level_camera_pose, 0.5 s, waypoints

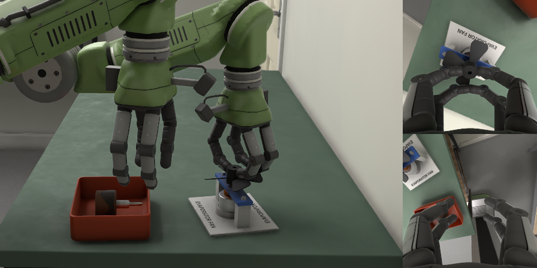R -65 309 782, 0 100 0, -21 0 -98, 55, tips 18 -36 146, 18 35 146, -18 35 146, -18 -35 147. L 81 384 960, 6 100 2, -60 1 80, 17, tips 19 16 130, 18 -17 130, -18 -6 130, -18 4 130. Base. Camera 1306, 1 32 95, 100 -3 0
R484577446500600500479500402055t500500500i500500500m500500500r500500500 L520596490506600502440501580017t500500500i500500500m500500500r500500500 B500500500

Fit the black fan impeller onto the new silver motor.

Rt500499500 L520597490506600502440502580002t500485491i503524485m500522483r500477483
